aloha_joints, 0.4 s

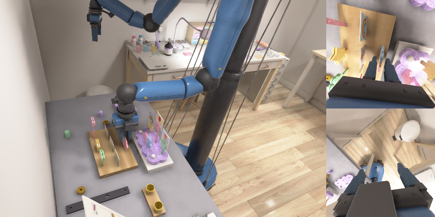R joints 19 24 90 0 -114 -11, 539 -374 249, 0 0 -100, -14 -99 0, 94. L joints 8 -4 94 0 -90 97, 407 261 69, 0 -1 -100, -97 -26 0, 24. Torso joints 831. Base. Camera 464 910 742, -23 -76 -61, -97 18 14
[0.142, -0.065, 1.634, 0.005, -1.571, 1.690, 0.25, 0.334, 0.417, 1.569, 0.003, -1.987, -0.194, 1.00, 0.831, 0.000, 0.000, 0.000]

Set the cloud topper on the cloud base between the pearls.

[0.139, -0.065, 1.620, 0.000, -1.552, 1.694, 0.00, 0.334, 0.417, 1.568, 0.003, -1.987, -0.194, 1.00, 0.831, 0.000, 0.000, -0.001]
